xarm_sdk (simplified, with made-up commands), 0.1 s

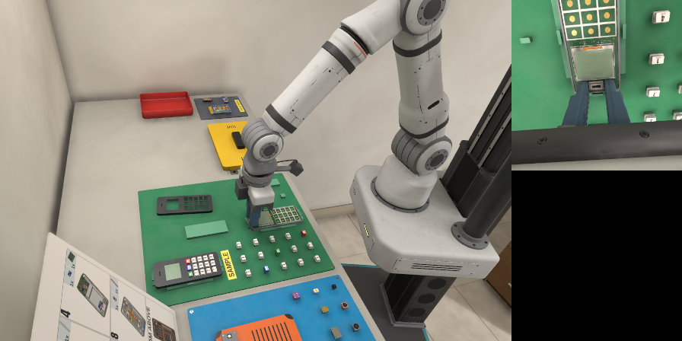R 485 165 22, 0 0 -100, -30 95 0, 18. Camera 533 767 645, -5 -78 -62, -100 -1 9
arm.set_servo_cartesian([485.5, 165.4, 22.3, -179.8, 0.0, -162.2])
arm.set_gripper_position(141)

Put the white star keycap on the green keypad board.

arm.set_servo_cartesian([484.6, 165.5, 27.1, -179.8, 0.0, -162.2])
